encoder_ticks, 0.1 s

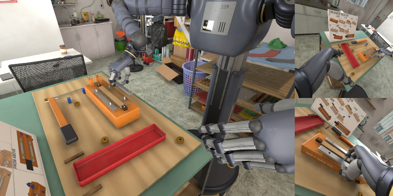R joints 90 58 -119 131 20 -66 98, 477 -206 103, 16 0 -99, 99 -1 16, 5, tips 18 33 107, 18 60 108, 6 45 62, -10 42 56, -22 42 51. L joints 35 50 -7 87 102 -89 20, 518 298 255, -36 -74 -57, -93 31 18, 96, tips 15 12 123, 21 -106 124, 4 -106 125, -13 -107 122, -28 -104 102. Torso joints 728. Base. Camera 766 371 441, -51 -67 -54, -78 63 -3
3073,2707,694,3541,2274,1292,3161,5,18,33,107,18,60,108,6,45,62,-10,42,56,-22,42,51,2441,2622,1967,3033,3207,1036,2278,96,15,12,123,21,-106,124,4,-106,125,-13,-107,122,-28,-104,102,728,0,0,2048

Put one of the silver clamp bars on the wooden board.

3036,2765,670,3589,2197,1293,3169,1,19,39,104,19,54,105,6,45,63,-10,42,56,-22,42,51,2439,2621,1967,3031,3206,1038,2276,96,15,12,123,21,-106,124,4,-106,125,-13,-107,122,-28,-104,102,730,0,0,2048
